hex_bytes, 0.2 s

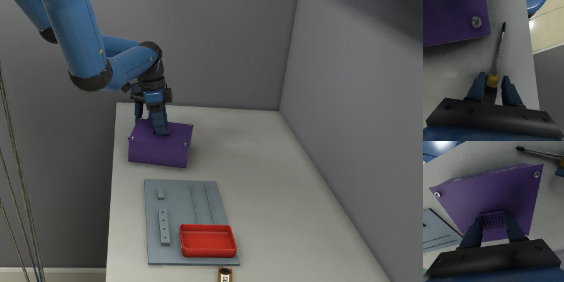R -78 647 1559, 25 97 -1, 5 0 100, 49. L -143 704 1732, 0 100 1, -93 -1 38, 38. Base. Camera 735, 4 40 92, 99 -11 0

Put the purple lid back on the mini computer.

80080080080080080056780680087F800800800995800800800
